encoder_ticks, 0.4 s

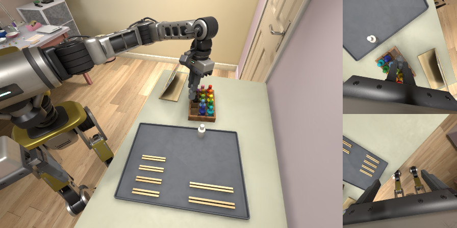R joints 115 11 -89 86 114 -97 77, 403 16 267, 0 0 -100, 0 -100 0, 110. L joints 109 102 -94 95 -84 107 -99, 280 541 163, -1 -15 -99, -100 7 0, 15. Torso joints 375. Base. Camera 623 184 560, -54 38 -75, 62 79 -4
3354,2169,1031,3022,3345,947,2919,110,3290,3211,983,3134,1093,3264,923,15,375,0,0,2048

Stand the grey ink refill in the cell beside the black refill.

3354,2169,1031,3021,3345,946,2919,110,3271,3206,975,3075,1078,3237,922,0,375,0,0,2048
